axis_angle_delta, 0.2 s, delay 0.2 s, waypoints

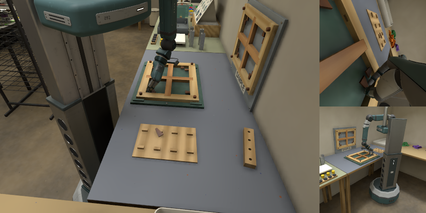R 57 269 829, -39 -22 -89, 49 -87 0, 1, tips 15 33 124, 17 56 125, 7 43 73. Base. Camera 572 -390 1366, -45 65 -62, 82 57 1

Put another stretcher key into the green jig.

position: 0.0 -0.1 -0.2; rotation: 0.54 -0.52 -0.66 0.6; gripper: 0.0; thumb: 0.0 0.1 0.0; index: -0.1 0.1 0.0; middle: 0.0 0.0 0.0
base: 0.0 0.0 0.0
